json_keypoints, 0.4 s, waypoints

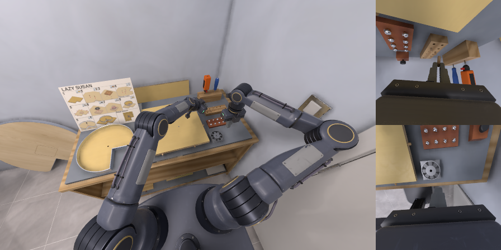R 413 -346 180, 0 0 -100, 2 -100 0, 0. L 648 -296 125, 42 -69 -59, 90 40 18, 6. Base. Head -14 52. Camera 46 -21 740, 60 -15 -79, -24 -97 0
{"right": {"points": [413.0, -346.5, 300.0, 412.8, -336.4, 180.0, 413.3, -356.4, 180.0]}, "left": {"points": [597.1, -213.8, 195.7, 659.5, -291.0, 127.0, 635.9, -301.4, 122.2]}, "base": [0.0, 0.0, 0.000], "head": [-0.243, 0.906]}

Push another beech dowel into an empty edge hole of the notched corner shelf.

{"right": {"points": [412.9, -346.2, 299.3, 413.2, -336.0, 179.3, 413.8, -356.3, 179.3]}, "left": {"points": [578.9, -127.8, 244.1, 628.7, -210.2, 171.9, 612.1, -208.2, 160.9]}, "base": [0.0, 0.1, 0.001]}
